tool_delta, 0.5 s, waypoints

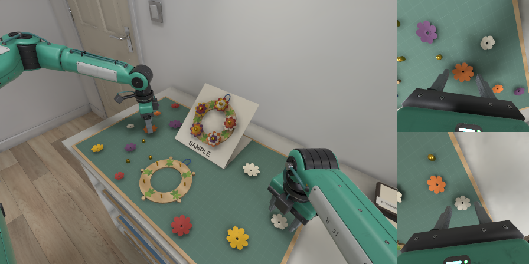R 229 524 267, 0 100 0, 53 0 -85, 56. L -198 528 662, 0 100 0, -22 0 97, 67. Base. Camera 574, 1 65 76, 100 -1 0

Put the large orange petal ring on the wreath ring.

R500500500 L500500516500500500499 B500500500
